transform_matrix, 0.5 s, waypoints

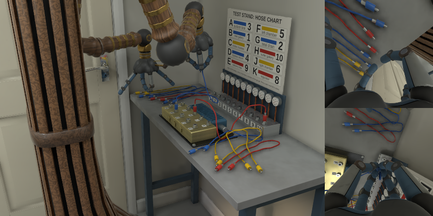R 577 185 1053, 25 23 -94, 89 -43 14, 8, tips 0 -14 179, 13 0 179, 1 13 179, -14 3 179. L 370 378 897, 1 -2 -100, -1 -100 2, 19, tips 0 19 163, 146 0 157, 0 -19 163, -146 0 157. Camera -202 -1204 1485, 35 86 -38, 92 -39 -3
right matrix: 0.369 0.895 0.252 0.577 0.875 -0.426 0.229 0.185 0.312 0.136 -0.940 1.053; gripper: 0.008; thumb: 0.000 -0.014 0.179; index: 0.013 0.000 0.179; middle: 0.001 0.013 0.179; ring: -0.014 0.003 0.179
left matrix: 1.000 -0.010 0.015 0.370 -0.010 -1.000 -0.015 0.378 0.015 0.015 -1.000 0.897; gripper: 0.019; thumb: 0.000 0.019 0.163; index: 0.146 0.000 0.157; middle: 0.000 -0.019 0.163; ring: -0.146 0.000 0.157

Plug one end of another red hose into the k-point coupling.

right matrix: 0.676 0.713 0.186 0.648 0.724 -0.690 0.010 0.193 0.136 0.127 -0.983 1.010; gripper: 0.000; thumb: 0.000 0.017 0.157; index: -0.028 0.000 0.144; middle: 0.000 -0.029 0.143; ring: 0.027 0.000 0.145
left matrix: 1.000 0.013 0.001 0.370 0.013 -1.000 -0.001 0.379 0.001 0.001 -1.000 0.889; index: 0.146 0.000 0.158; middle: 0.000 -0.020 0.163; ring: -0.146 0.000 0.158
